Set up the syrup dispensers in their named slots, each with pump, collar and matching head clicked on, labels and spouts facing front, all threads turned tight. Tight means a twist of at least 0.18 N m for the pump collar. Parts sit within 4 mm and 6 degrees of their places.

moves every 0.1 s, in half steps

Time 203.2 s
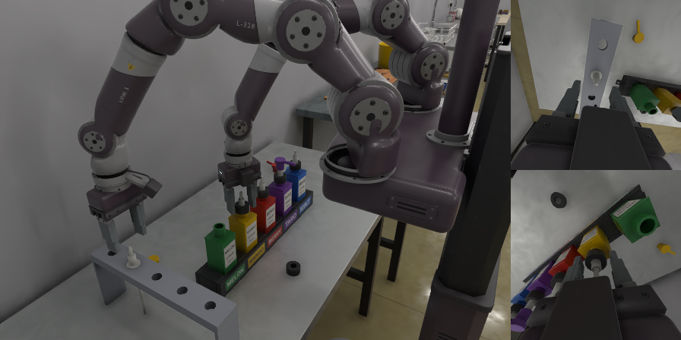C527 R487629453500600500412500452049e528516462 L430615405499600501557500582056e477505403

R503498501498500501460
R503498501501502502462
hold
R503498501500508500500
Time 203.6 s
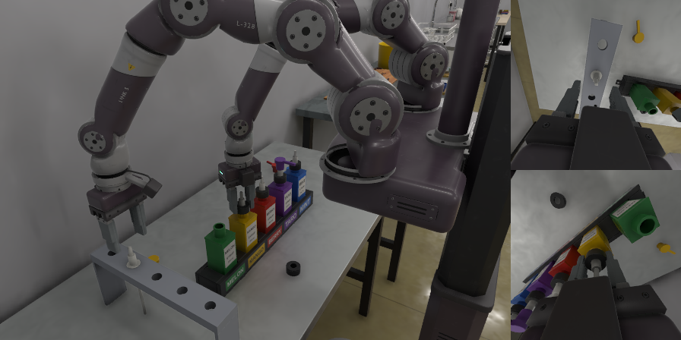C527 R487629453500600500412500453037e528516462 L430615405499600501557500582056e477505403

R503498501500544500500
R503498501500586500500
R503498501500606500500
R503498501500612500500
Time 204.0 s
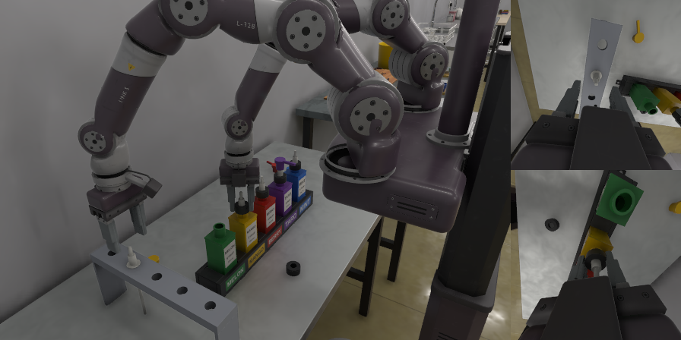C527 R487629453500600500401500513037e528516462 L430615405499600501557500582056e477505403

R503498501501612502500
R503500501501612502500
R503500501501612502500
R503498501500612500500
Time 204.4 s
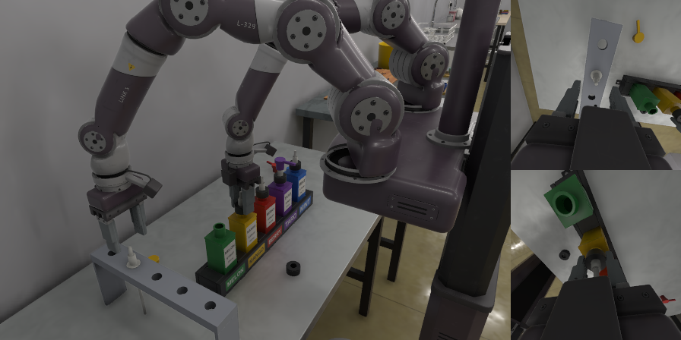C527 R488629453500600500442500581037e528516462 L430615405499600501557500582056e477505403

R502500499500612500500
R502500499501612502500
R502500499501610502500
R502500499501610502500
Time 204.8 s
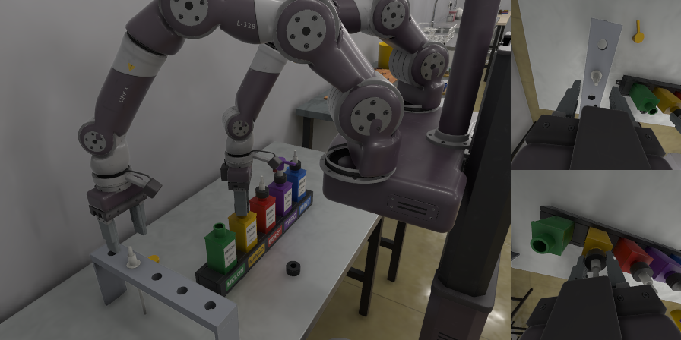C527 R488629452500600500520500598037e528516462 L430615405499600501557500582056e477505403

R502500499500612500500
R501500502500612500500
R501500502501612502500
R503500501501612502500
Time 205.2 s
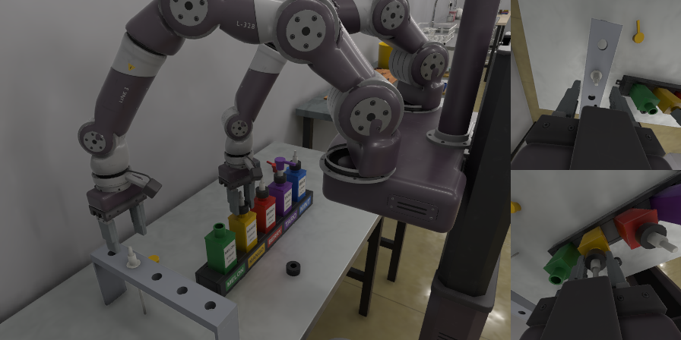C527 R487629452500600500585500553037e528517462 L430615405499600501557500582056e477505403

R503500501501612502500
R501500502500612500500
R501500502500612500500
R501500502500610500500
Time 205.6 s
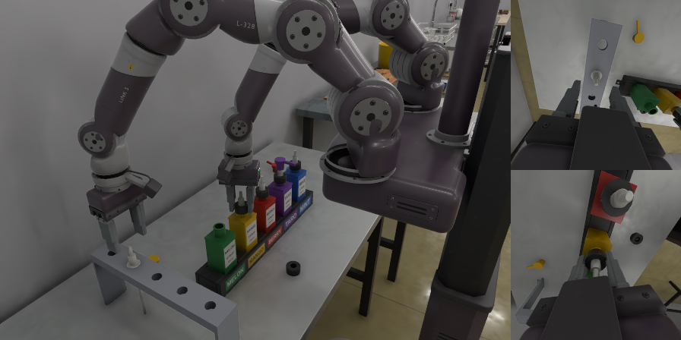C527 R487629452500600500596500474037e528517462 L430615405499600501557500582056e477505403

R503500501501610502500
R503500501501604502500
R503498501500566500500
R503498501500526500500
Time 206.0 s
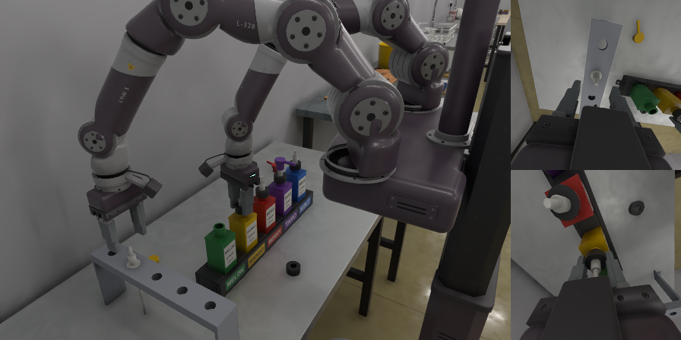C527 R487629452500600500565500424037e528517462 L430615405499600501557500582056e477505403

hold
hold
R503498501500500500513
hold
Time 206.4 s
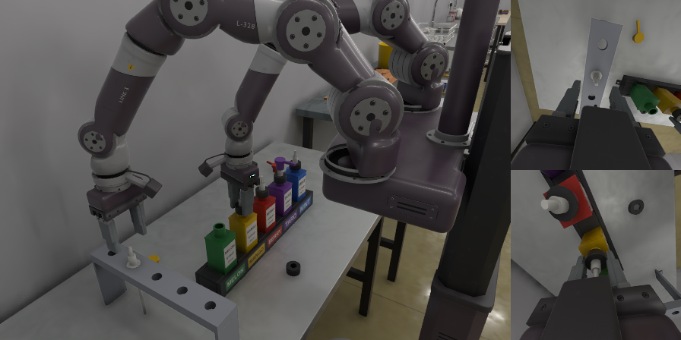C527 R487629452500600500565500424050e528517462 L430615405499600501557500582056e477505403

hold
hold
R503498501500492500500
R503498501500454500500
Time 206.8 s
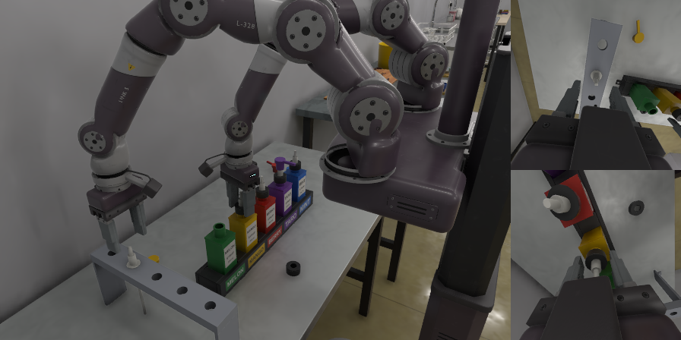C527 R487629452500600500569500428050e528517462 L430615405499600501557500582056e477505403

R503498501500412500500
R504498499500392500500
R506498501500390500500
R504500502500388500500
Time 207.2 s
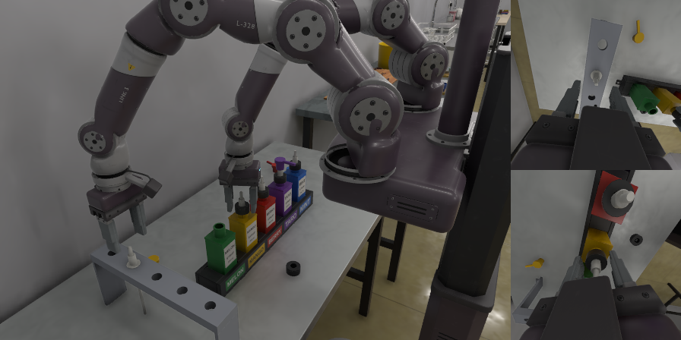C527 R487629452500600500600500496050e528517462 L430615405499600501557500582056e477505403

R503498501500388500500
R503498501500388500500
R503498501500388500500
R504498502499388498500
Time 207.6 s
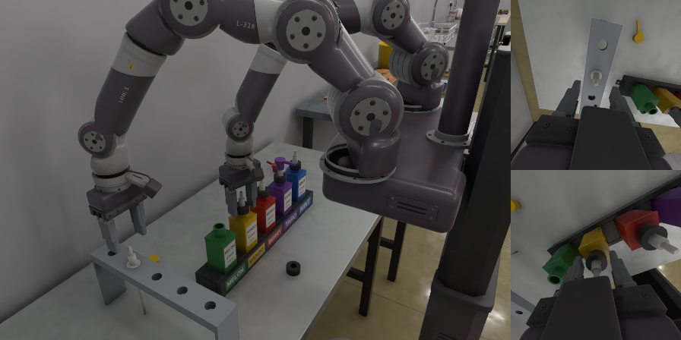C527 R487629452500600500571500571050e528517462 L430615405499600501557500582056e477505403

R504498502499388498500
R504498502500388500500
R504498502500388500500 L503500501
R503498501500388500500 L503516501
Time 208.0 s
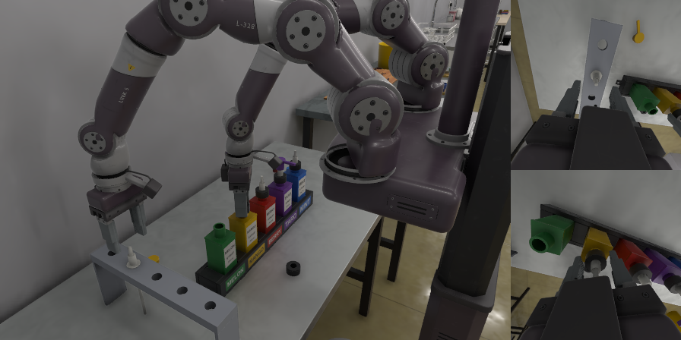C527 R488629453500600500496500600050e528517462 L430616405499600501557500582056e477505403

R503498501500388500500 L503534501
R503498501500388500500 L501546502
R501498502500388500500 L501550502
R501498502500390500500 L503540501
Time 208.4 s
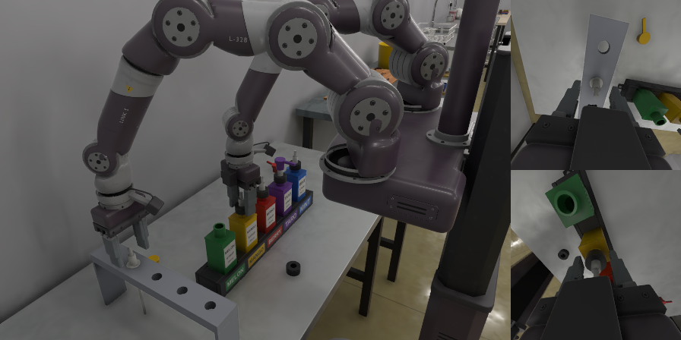C527 R487629453500600500431500573050e528516462 L430625405499600501557500582056e474512403

R501498502500388500500 L503526501
R503498501500388500500 L503512501
R503498501500396500500 L504506502
R503500501500434500500
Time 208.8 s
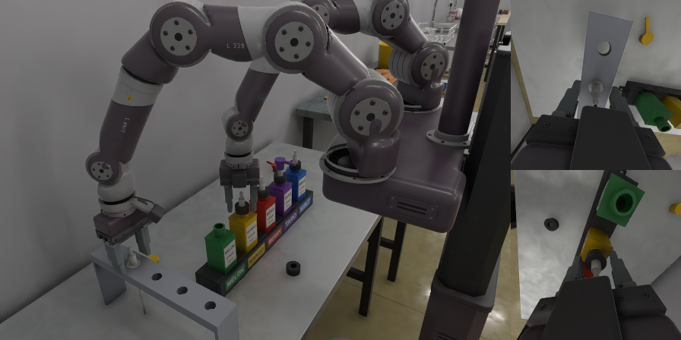C527 R487629453500600500400500502050e528517462 L430629405499600501557500582056e473515403

R503500501500474500500 L503498501
hold
R503498501498500501460 L503498501500500500460
R503498501498502501460 L503498501500500500460
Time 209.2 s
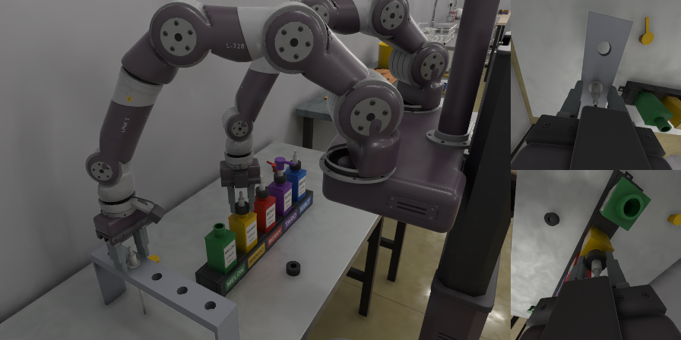C527 R487629453500600500401500490037e528517462 L430629405499600501557500582047e473515403

R503498501500502500463 L503496501500500500460
L503496501500500500483
R503498501500508500500
R504498502500546500500
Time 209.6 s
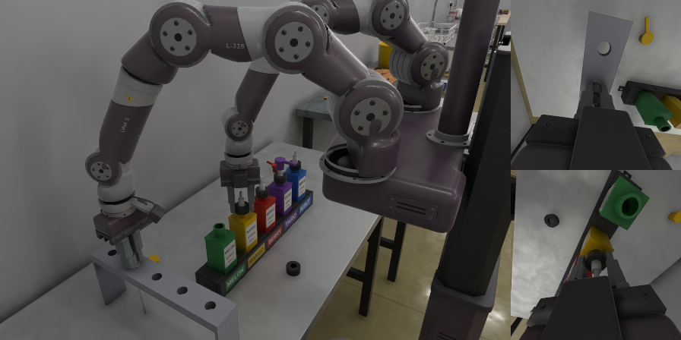C527 R487629453500600500400500496037e528517462 L430629405499600501557500582014e472515403

R504498502500586500500
R503498501500608500500
R503498501500612500500
R504498499501612502500
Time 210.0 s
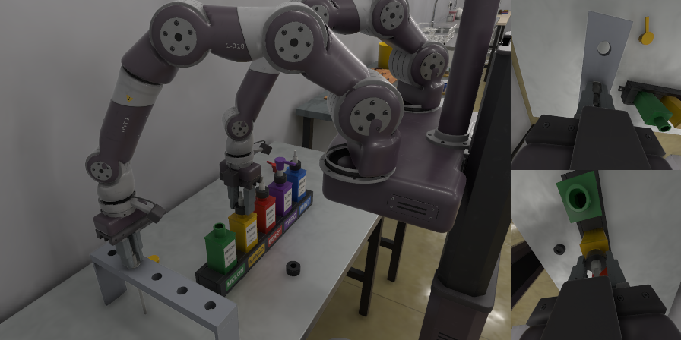C527 R487629453500600499420500560037e528517462 L430629405499600501557500582014e472515403

R504498499501612502500
R502498499500612500500
R502498499500612500500
R503498501500612500500
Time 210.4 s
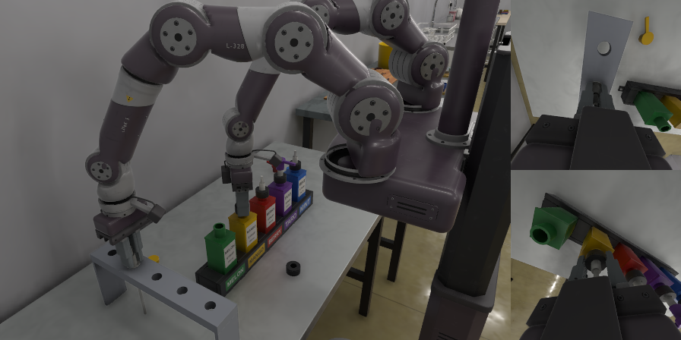C527 R488630452500600500499500600037e528517462 L430629405499600501557500582014e472515403

R503498501500614500500
R502498499500614500500
R502498499501612502500
R502498499501612502500
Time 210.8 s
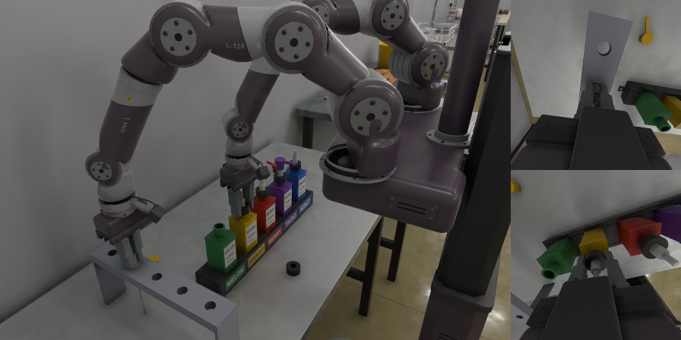C527 R487630452500600500573500569037e528517462 L430629405499600501557500582014e473515403

R501498502500612500500
R501498502500612500500
R501498502501612502500
R501498502501614502500
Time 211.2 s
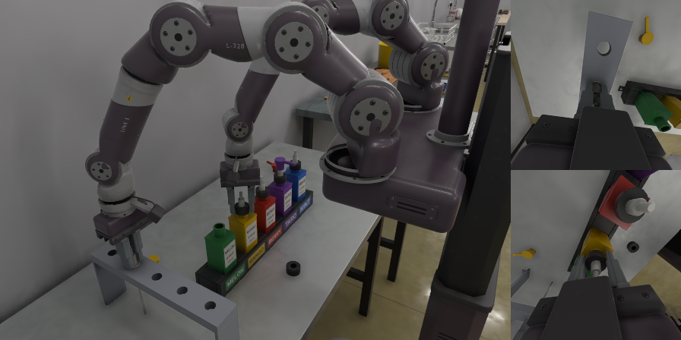C527 R487630452500600500600500495037e528517462 L430629405499600501557500582014e472515403

R501498502500618500500
R500498500500616500500
R500498500501610502500
R500498500501576502500
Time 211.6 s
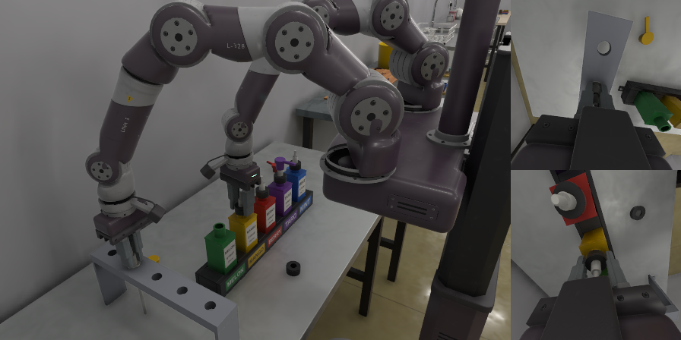C527 R487630452500600500568500426037e528517462 L430629405499600501557500582014e472515403

R501498502500540500500
R501498502500516500500
hold
hold
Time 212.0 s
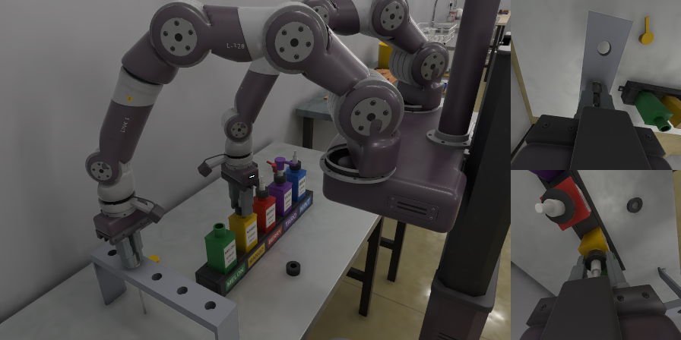C527 R487630452500600500560500420037e528517462 L430629405499600501557500582014e472515403

R501498502498504501519
hold
R504498502500502500500
hold
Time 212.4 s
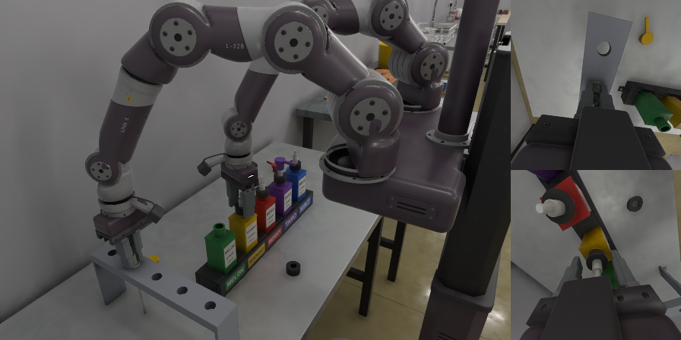C527 R487630453500600500559500420056e528517462 L430629406499600501557500582014e472515403

R504496499 L503494501
R503478501 L503476501
R501454502 L503454501
R501428504501494502500 L504428499
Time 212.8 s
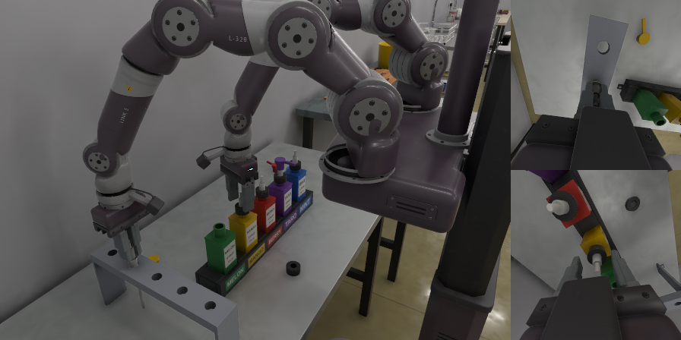C527 R487623453500600500560500420056e529514462 L430623405499600501557500582014e474512403

R504414509500490500500 L504406499
R502414520500486500500 L506394501
R502428535500486500500 L506392501
R502448552502484499500 L504392502
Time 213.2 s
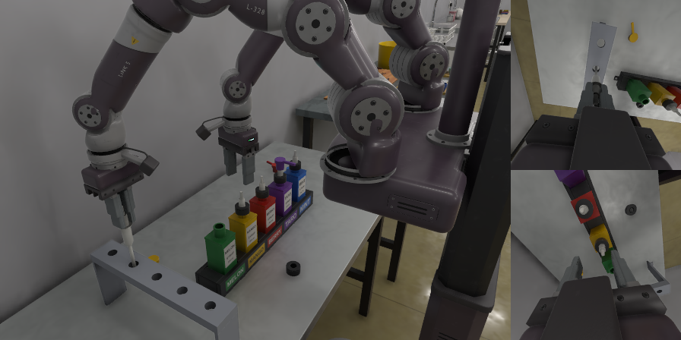C527 R487609457499600500566500425056e535502466 L430604405499600501557500582014e482498403

R501464565502482499500 L505394504
R503484578500480500500 L517406510
R504500590500478500500 L530420518
R508518599500474500500 L546442529
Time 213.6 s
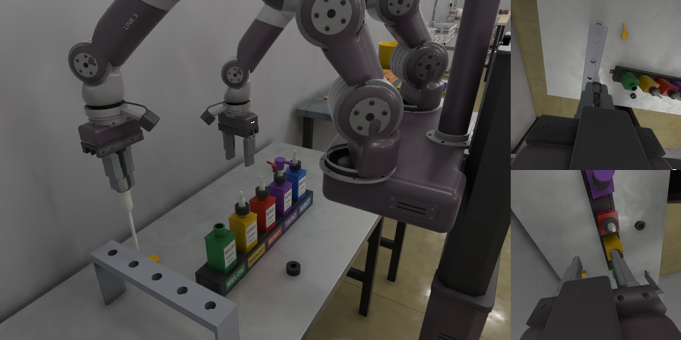C527 R487605475500600500578500437056e536499475 L434583408498600501557500582014e491487403

R508528604500470500500 L561464538
R511534607502468499500 L576484547
R511536607503466501500 L585496553
R515536606501464502500 L592502556
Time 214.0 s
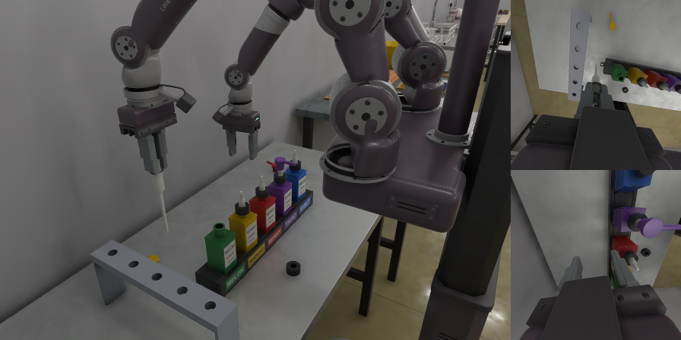C527 R488612498500600500591500458056e534503488 L449580418498600500557501582014e503480407

R518536607501464502500 L593504557
R521536605503464501500 L594506559
R523536603503464501500 L590508557
R525536604501464502500 L575512545
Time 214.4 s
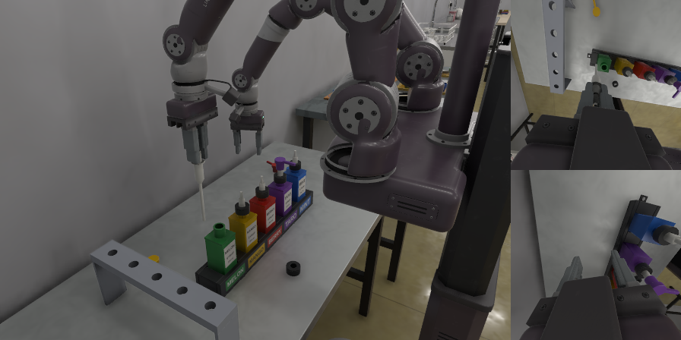C527 R492620520500600500599500483056e534510501 L468582430498600500557501582014e514476410

R530536603501464502500 L556514532
R533536601503464501500 L532516519
R535536600503464501500 L514516510
R538536598502466499500 L506510501
